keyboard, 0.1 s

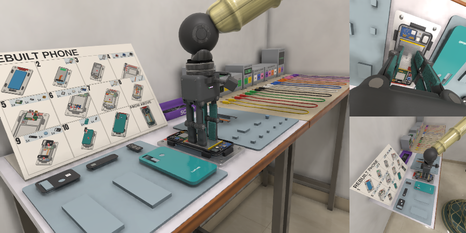R 52 219 556, 0 100 0, -70 0 -71, 30. Camera 1140, -2 29 96, 100 7 0

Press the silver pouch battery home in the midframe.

> a1 r7 w1
